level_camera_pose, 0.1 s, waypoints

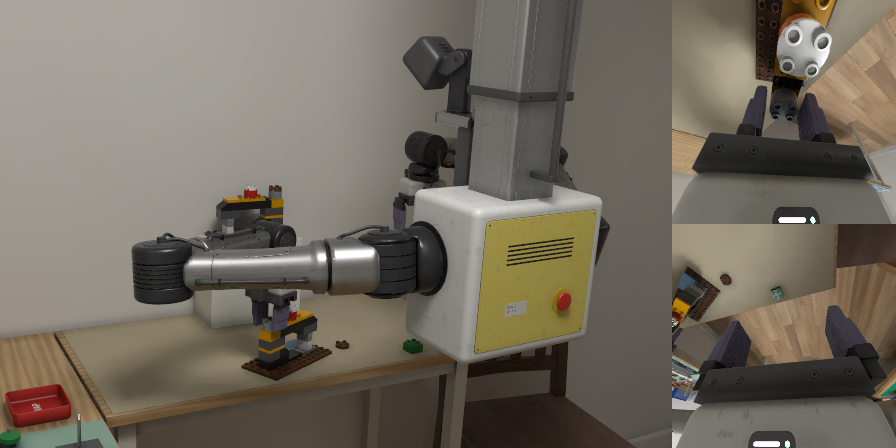R 214 461 1875, 0 100 0, 92 0 39, 94. L -104 626 1650, 0 100 0, 81 0 -58, 40. Base. Camera 734, 1 24 97, 100 -5 0
R553615719500600500592500539094 L474657663500600500581500442040 B500500500

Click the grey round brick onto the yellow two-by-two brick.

L474657663500600501581500441044
